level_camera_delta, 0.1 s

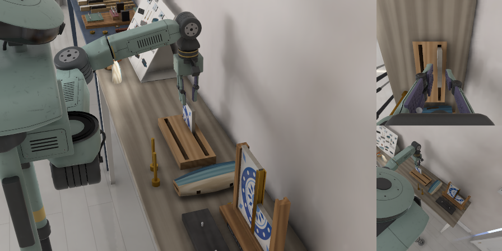R 0 780 1394, 0 100 0, 95 0 30, 28. Base. Camera 916, 0 54 84, 100 0 0

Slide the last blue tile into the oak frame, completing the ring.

R501512500500500501494 B500500500
